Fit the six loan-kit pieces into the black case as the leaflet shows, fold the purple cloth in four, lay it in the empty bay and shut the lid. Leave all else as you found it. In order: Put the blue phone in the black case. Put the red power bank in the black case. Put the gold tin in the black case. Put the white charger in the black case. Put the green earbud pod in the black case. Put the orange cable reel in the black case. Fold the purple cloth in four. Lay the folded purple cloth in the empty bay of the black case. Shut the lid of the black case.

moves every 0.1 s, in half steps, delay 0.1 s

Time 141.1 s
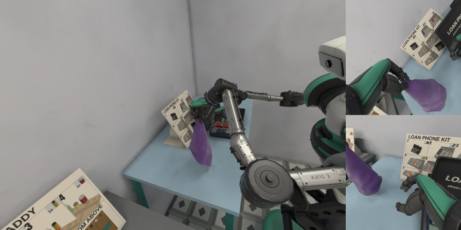C526 R550626457474582449411500546040t515519624i524574625m507574625r490540566l478539560e666612480 L518590417482598510560519422000t513465625i524450626m506450627r490457556l478458551e539583315

L502498500489568505500
L500500500487572507500
L500500500487572507500
L500500500489570507500
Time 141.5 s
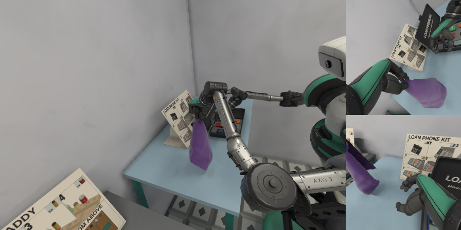C526 R550626457474582449411500546040t515519624i524574625m507574625r490540566l478539560e666612480 L518590417482598509521513403000t514465625i524450626m506450627r490457556l478458551e539584314

L502498500491556504500
L502500500493540504500
L502498500497522503500
hold
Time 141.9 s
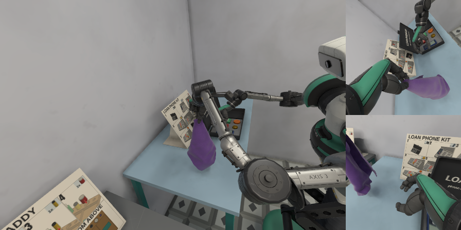C526 R550626457474582449411500546040t515519624i524574625m507574625r490540566l478539560e666612480 L518590417482598510481506402000t514465625i524449626m506450627r490457556l478458551e539584318

hold
hold
hold
hold
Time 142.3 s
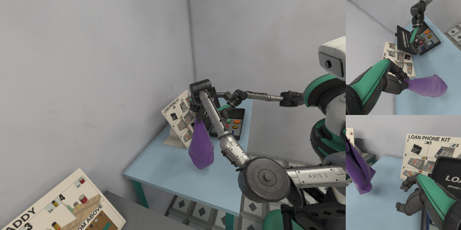C526 R550626457474582449411500546040t515519624i524574625m507574625r490540566l478539560e666612480 L518589417482598510477506403000t514465625i524449626m506450627r490457556l478458551e539584319

hold
hold
hold
hold
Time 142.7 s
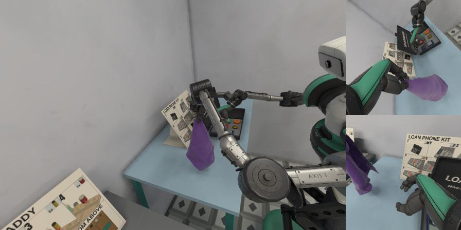C526 R550626457474582449411500546040t515519624i524574625m507574625r490540566l478539560e666612480 L518589417481598510478506403000t514465625i524449626m506450627r490457556l478458551e539584319

hold
hold
hold
hold
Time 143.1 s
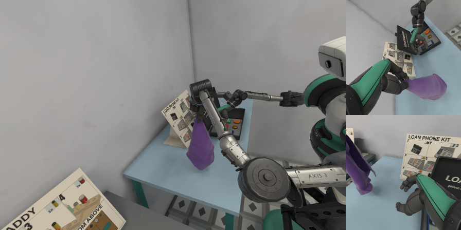C526 R550626457474582449411500546040t515519624i524574625m507574625r490540566l478539560e666612480 L518589417481598510478506403000t514465625i524449626m506450627r490457556l478458551e539584319

hold
hold
hold
hold
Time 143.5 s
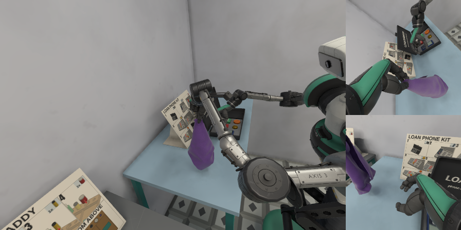C526 R550626457474582449411500546040t515519624i524574625m507574625r490540566l478539560e666612480 L518589417481598510478506403000t514465625i524449626m506450627r490457556l478458551e539584319

hold
hold
hold
hold
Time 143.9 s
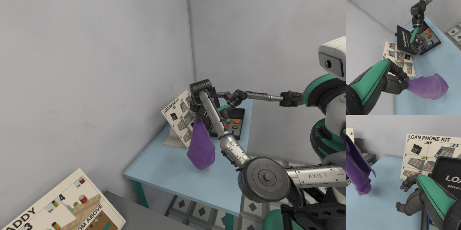C526 R550626457474582449411500546040t515519624i524574625m507574625r490540566l478539560e666612480 L518589417481598510478506403000t514465625i524449626m506450627r490457556l478458551e539584319

hold
hold
hold
hold
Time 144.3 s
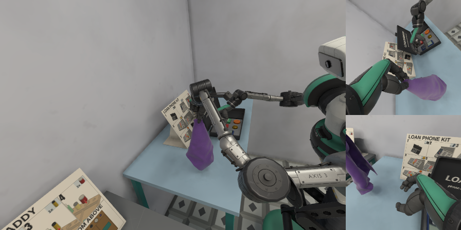C526 R550626457474582449411500546040t515519624i524574625m507574625r490540566l478539560e666612480 L518589417481598510478506403000t514465625i524449626m506450627r490457556l478458551e539584319

hold
hold
hold
hold
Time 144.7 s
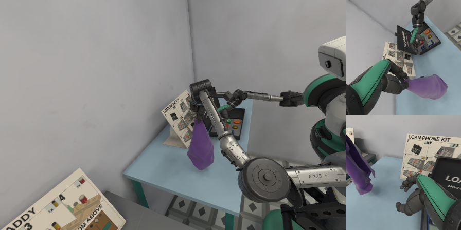C526 R550626457474582449411500546040t515519624i524574625m507574625r490540566l478539560e666612480 L518589417481598510478506403000t514465625i524449626m506450627r490457556l478458551e539584319

hold
hold
hold
hold
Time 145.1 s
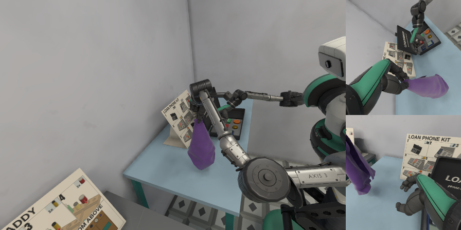C526 R550626457474582449411500546040t515519624i524574625m507574625r490540566l478539560e666612480 L518589417481598510478506403000t514465625i524449626m506450627r490457556l478458551e539584319

hold
hold
hold
hold
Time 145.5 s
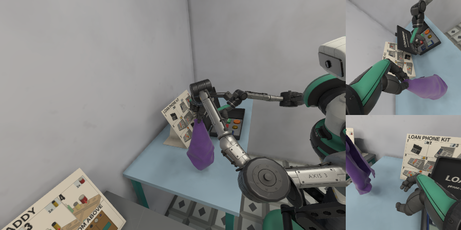C526 R550626457474582449411500546040t515519624i524574625m507574625r490540566l478539560e666612480 L518589417481598510478506403000t514465625i524449626m506450627r490457556l478458551e539584319

hold
hold
hold
hold
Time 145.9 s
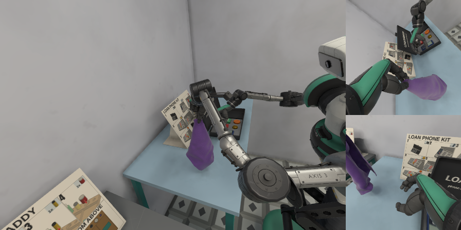C526 R550626457474582449411500546040t515519624i524574625m507574625r490540566l478539560e666612480 L518589417481598510478506403000t514465625i524449626m506450627r490457556l478458551e539584319

hold
hold
hold
hold
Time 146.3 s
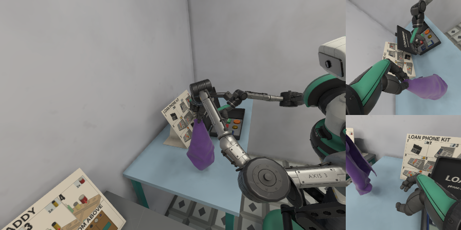C526 R550626457474582449411500546040t515519624i524574625m507574625r490540566l478539560e666612480 L518589417481598510478506403000t514465625i524449626m506450627r490457556l478458551e539584319

hold
hold
hold
hold
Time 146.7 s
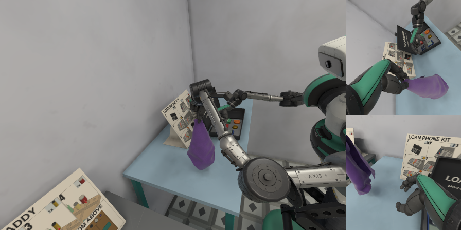C526 R550626457474582449411500546040t515519624i524574625m507574625r490540566l478539560e666612480 L518589417481598510478506403000t514465625i524449626m506450627r490457556l478458551e539584319

hold
hold
hold
hold
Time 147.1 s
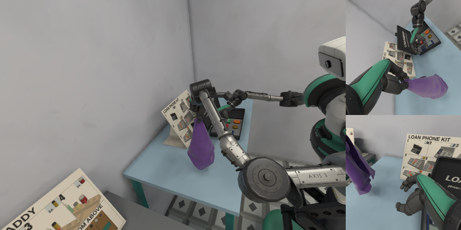C526 R550626457474582449411500546040t515519624i524574625m507574625r490540566l478539560e666612480 L518589417481598510478506403000t514465625i524449626m506450627r490457556l478458551e539584319

hold
hold
hold
hold
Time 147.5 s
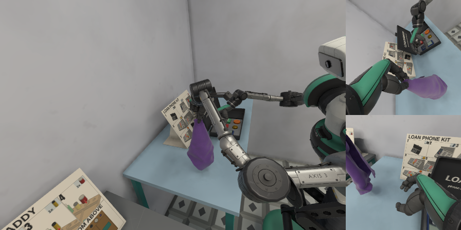C526 R550626457474582449411500546040t515519624i524574625m507574625r490540566l478539560e666612480 L518589417481598510478506403000t514465625i524449626m506450627r490457556l478458551e539584319

hold
hold
hold
hold
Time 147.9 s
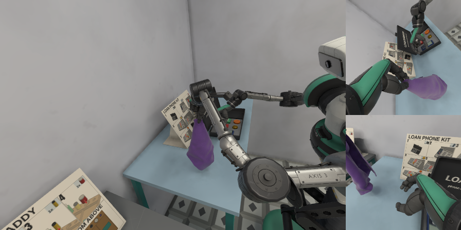C526 R550626457474582449411500546040t515519624i524574625m507574625r490540566l478539560e666612480 L518589417481598510478506403000t514465625i524449626m506450627r490457556l478458551e539584319

hold
hold
hold
hold
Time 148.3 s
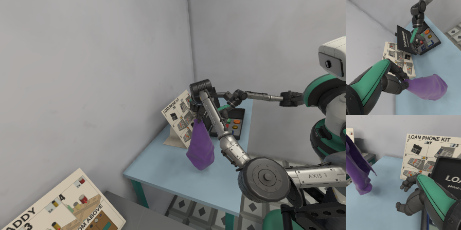C526 R550626457474582449411500546040t515519624i524574625m507574625r490540566l478539560e666612480 L518589417481598510478506403000t514465625i524449626m506450627r490457556l478458551e539584319

hold
hold
hold
hold
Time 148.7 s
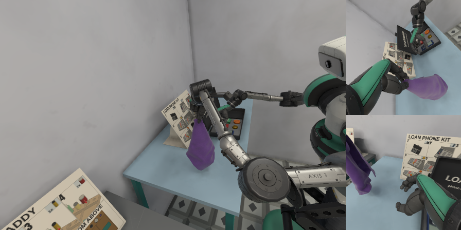C526 R550626457474582449411500546040t515519624i524574625m507574625r490540566l478539560e666612480 L518589417481598510478506403000t514465625i524449626m506450627r490457556l478458551e539584319

hold
R491498488497508503500
R479496474495518505500
R464498455490532509500
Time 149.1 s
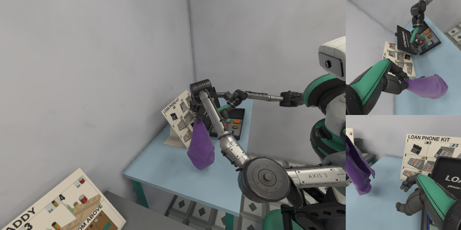C526 R550626456472581449412500547040t515519624i524574625m507574625r490540566l478539560e666612480 L518589417481598510478506403000t514465625i524449626m506450627r490457556l478458551e539584319

R452496438487544514500
R438496423483556516500
R429494414482560519500
R428496419484554518500
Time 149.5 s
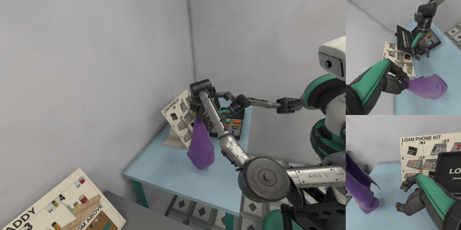C526 R540625445452574453429499570040t515519624i524574625m507574625r490540566l478539560e657622474 L518589417481598510478506403000t514465625i524449626m506450627r490457556l478458551e539583319

R431500430487544515500
R440508449494526510500
R450514463e450508463
R459514477
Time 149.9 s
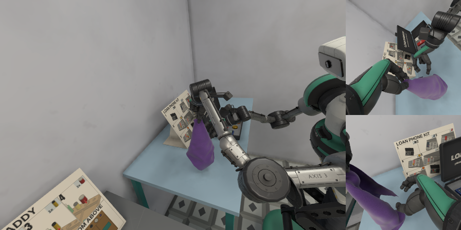C526 R525625431432564464453500588040t515519624i524574625m507574625r490540566l478539560e639634458 L518589416481598510478506403000t514465625i524449626m506450627r490457556l478458551e539583319

R469512483
R483508490
hold
hold
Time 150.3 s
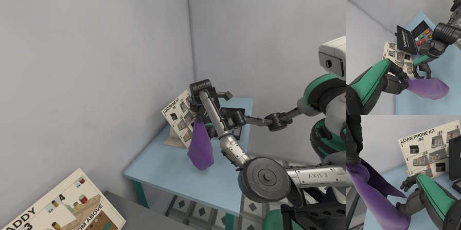C526 R518628427432564465454500589040t515519624i524574625m507574625r490540566l478539560e634633454 L518589417481598510478506403000t514465625i524449626m506450627r490457556l478458551e539583319

hold
hold
hold
hold
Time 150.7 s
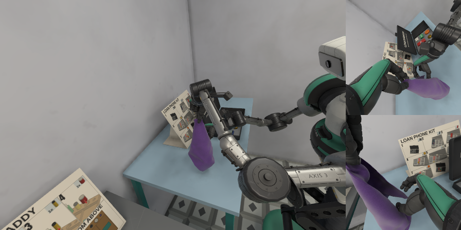C526 R519628428432564465454500589040t515519624i524574625m507574625r490540566l478539560e634633454 L518589417481598510478506403000t514465625i524449626m506450627r490457556l478458551e539583319

hold
hold
hold
hold
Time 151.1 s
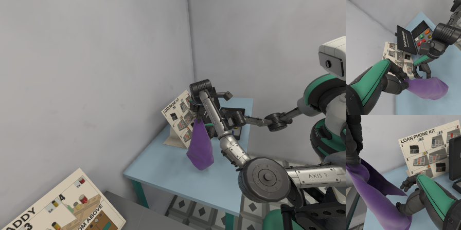C526 R519628428432564465454500589040t515519624i524574625m507574625r490540566l478539560e634633454 L518589417481598510478506403000t514465625i524449626m506450627r490457556l478458551e539583319

hold
hold
hold
hold
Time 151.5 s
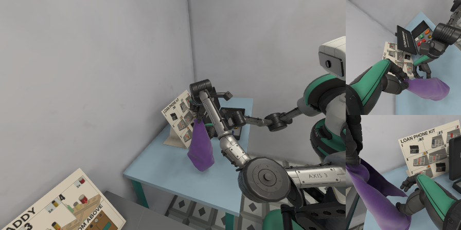C526 R519628428432564465454500589040t515519624i524574625m507574625r490540566l478539560e634633454 L518589417481598510478506403000t514465625i524449626m506450627r490457556l478458551e539583319

Rt500504500i500497500m500497500
Rt500505500i500496500m500496500
Rm500496500
Rt500504500i500496500m500496500
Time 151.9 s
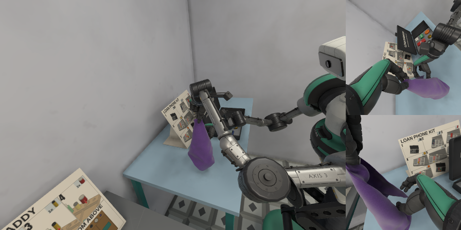C526 R519628428432564465454500589035t515522624i524572625m507572625r490540566l478539560e634633454 L518589417481598510478506403000t514465625i524449626m506450627r490457556l478458551e539583319

Rt500503500m500496500
Rt500503500i500497500m500496500
Rt500503500i500497500m500496500
Rt500503500i500497500m500496500
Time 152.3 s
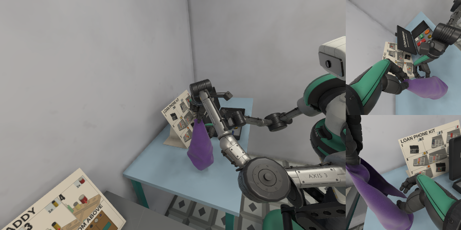C526 R519628428432564465454500589026t515526624i524568625m506567625r490540566l478539560e634633454 L518589417481598510478506403000t514465625i524449626m506450627r490457556l478458551e539583319

Rt500504500i500497500m500496500
Rt499504500i500497500m500496500
Rt499504500i500497500m500496500
Rt500504500i500496500m500495500
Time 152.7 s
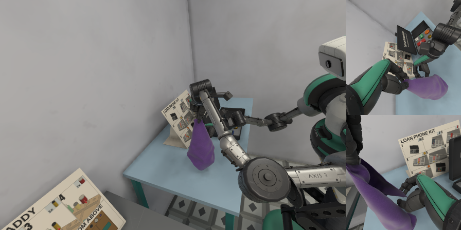C526 R519628428432564465454500589018t515530624i524564625m506562625r490540566l478539560e634633454 L518589417481598510478506403000t514465625i524449626m506450627r490457556l478458551e539583319

Rt500504500m500495500
Rt500504500i500496500m500495500
Rt500504500i500496500m500495500
Rt500504500i500496500m500495500
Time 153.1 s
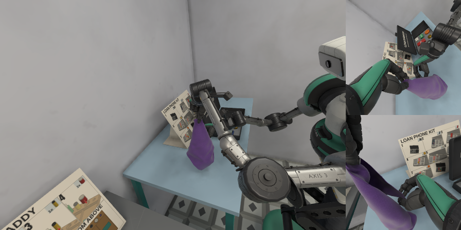C526 R519628428432564465454500589008t515535624i524560625m506556625r490540566l478539560e634633454 L518589417481598510478506403000t514465625i524449626m506450627r490457556l478458551e539583319

Rt500504500i500496500m500495500
Rt500504500i500496500m500495500
Rt500505500i500496500m500495500
Rt500506500i500496500
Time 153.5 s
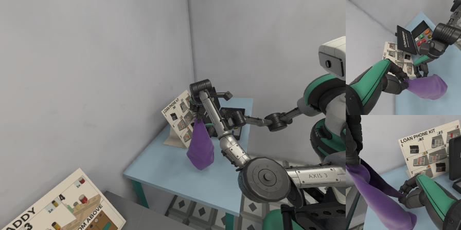C526 R519628428432564465454500589000t515538625i524555625m507551626r490540566l478539560e634633454 L518589417481598510478506403000t514465625i524449626m506450627r490457556l478458551e539583319

Rt500508499i500495500
R504494507503496497500t500503498i500495499
R509486518511490493500t500505498i499497499m499495498
R519472535522484488500t500510497i498497499m499493497l501500499
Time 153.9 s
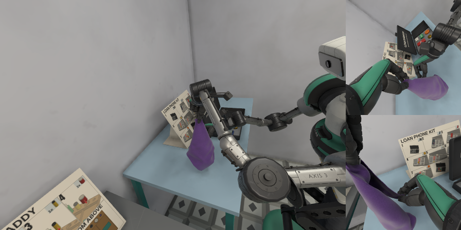C526 R519628428433565465453499588000t515539626i525551626m507551627r490540566l478539560e634633455 L518589417481598510478506403000t514465625i524449626m506450627r490457556l478458551e539583319

R526462547531476484500t501516496i498496499m499492496r500500497l501500497
R528452555536472481500t501518494i498495497m499491495
R527444553540470478500i498494497r500500497l501500497
R526436545542468477500t501517494r500500497l501500497
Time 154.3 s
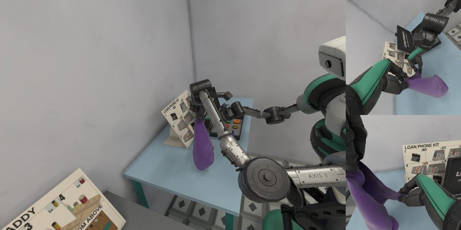C526 R524621437445578470440488579000t515539626i524550626m508550627r490540563l479539557e635625464 L518589417481598510478506403000t514465625i524449626m506450627r490457556l478458551e539583319

R522430538542468477500m497491495e486428543
R517426529542468477500r500500497l500500498e478426534
R514422521540468478500r500500497l500500498
R510418516540470478500i499494498
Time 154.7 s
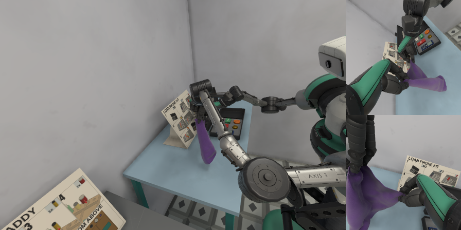C526 R529608446463592485422479559000t515539625i523551625m507550627r490540560l479539554e633611473 L518589417481598510478506403000t514465625i524449626m506450627r490457556l478458551e539584319

R509418512538470478500r500501498l500501498
R508430508533474482500
R508446506526480487500
R505466503517488492500r499501499l500501499
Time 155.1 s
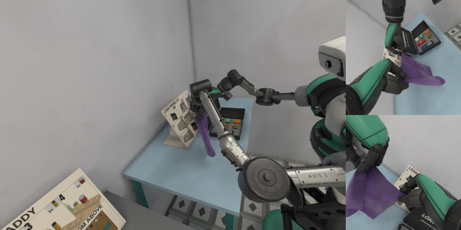C526 R531592449479598504409479535000t515539625i524550625m506550627r491541558l479540552e626598474 L518589417481598510478506403000t514465625i524449626m506450627r490457556l478458551e539583319

hold
Rr499501499l500501499
Rr500501499
Rr500502499l500501500
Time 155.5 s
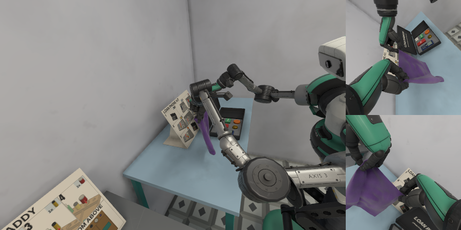C526 R532588450482598510406480529000t515539625i524550625m506550627r490541557l478541551e624595474 L518589417481598510478506403000t514465625i524449626m506450627r490457556l478458551e539584319

hold
hold
hold
hold
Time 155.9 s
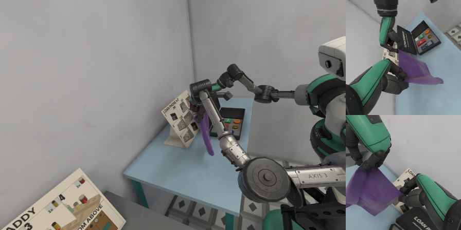C526 R532588450482598510407480529000t515539625i524550625m506550627r490543556l478542551e624595474 L518589417481598510478506403000t514465625i524449626m506450627r490457556l478458551e539584319

hold
hold
hold
hold
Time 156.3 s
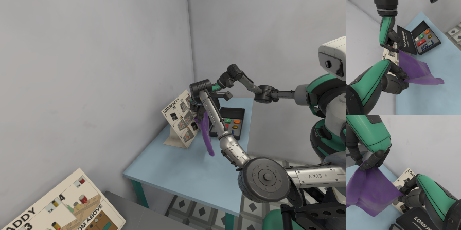C526 R532588450482598509407480529000t515539625i524550625m506550627r490543556l478542551e624595474 L518589417481598510478506403000t514465625i524449626m506450627r490457556l478458551e539584319

hold
hold
hold
hold
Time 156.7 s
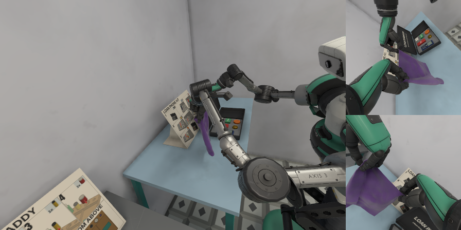C526 R532588450482598509407480529000t515539625i524550625m506550627r490543556l478542551e624595474 L518589417481598510478506403000t514465625i524449626m506450627r490457556l478458551e539584319

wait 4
Lt502486496i498505498m499507496
Lt501495498i500497500m500498498r500501502l500501501
Lt501508499i501484500m501483499r500501504l500501503
Lt501516499i501480500m500476500r500502508l500501505
Lt500517500i500483499m500479500l501501504
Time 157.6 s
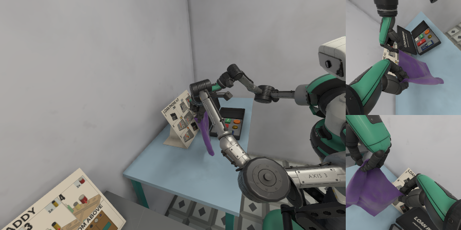C526 R532588450482598509407480529000t515539625i524550625m506550627r490543556l478542551e624595474 L518589417481598510478506403004t515464624i524444626m506446625r490458558l478459552e539584319

Li499489499m500490499
Li499495500m500497499r500500502l500500502
Lr500500502l500500502
hold
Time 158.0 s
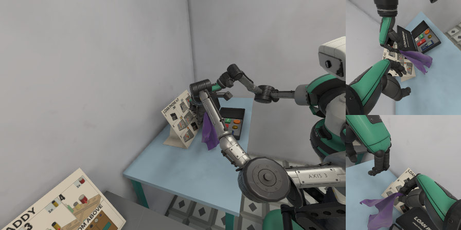C526 R532588450482598509407480529000t515539625i524550625m506550627r490543556l478542551e624595474 L518589417481598510478506403040t515480624i524426625m507426625r490460564l478460557e539583319

Ll500500502
hold
hold
R500498498 L499500496500496498500l501501501
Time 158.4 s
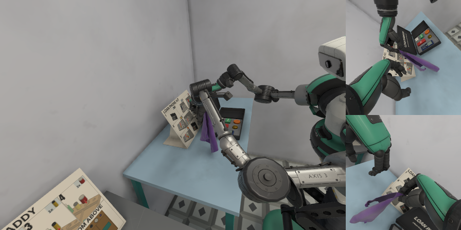C526 R532588450482598509407480529000t515539625i524550625m506550627r490543556l478542551e624595474 L518589417481598510478506403041t515481624i524425625m506425625r490460566l478460559e539583319

R495498489 L494500483502488491500
R493496479 L488502466506476484500
R490496469 L478506446510460473500e503516435
R490494467 L476518436512448466500e507522420
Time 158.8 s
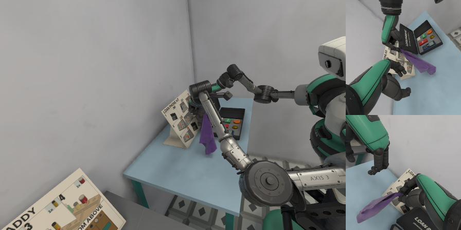C526 R531588448482598509407480529000t515539625i524550625m506550627r490543556l478542551e622594473 L517590414486598510486508401041t515481624i524425625m506425625r490460566l479461560e539585315

R490496467 L480532437515440461500e513530412
R490496469 L489550447517438459500
R491496471 L496566458517438459500
R492496477 L502578465514438457500
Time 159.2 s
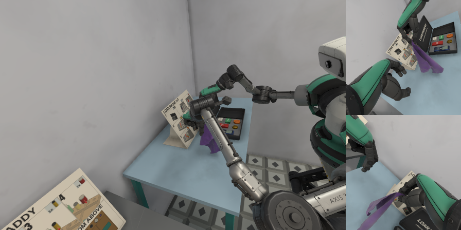C526 R529588441482598510407480529000t515539625i524550625m506550627r490543556l478542551e618594471 L514596402506598520529517406041t515481624i524425625m506425625r490460566l479461560e542591298

R497498486 L505586470514438457500
L506588474515438459500
L506584476515442461500
L507572478512448466500
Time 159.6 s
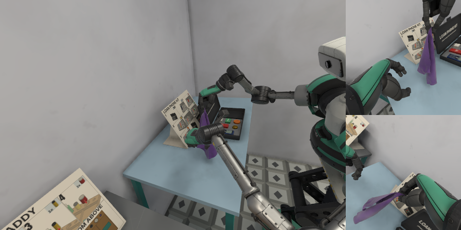C526 R528587438482598510407480529000t515539625i524550625m506550627r490543556l478542551e616593469 L516613396522590537570512429041t515481624i524425625m506425625r490460566l479461560e549598284

L506554482508462475500
L503534489506476484500
L501516496
L500504500500496498500
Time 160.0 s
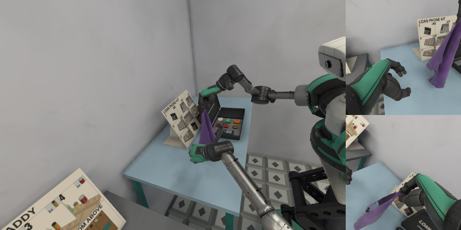C526 R528587438482598509407480529000t515539625i524550625m506550627r490543556l478542551e616593469 L517624393527582550588501452041t515481624i524425625m506425625r490460566l479461560e553601277

R500498500
hold
hold
hold
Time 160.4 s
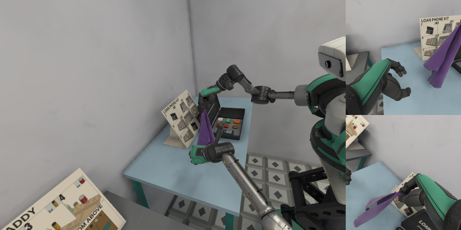C526 R528587438482598509407480529000t515539625i524550625m506550627r490543556l478542551e616593469 L517625393526582551589500454041t515481624i524425625m506425625r490460566l479461560e554601277

hold
hold
hold
hold
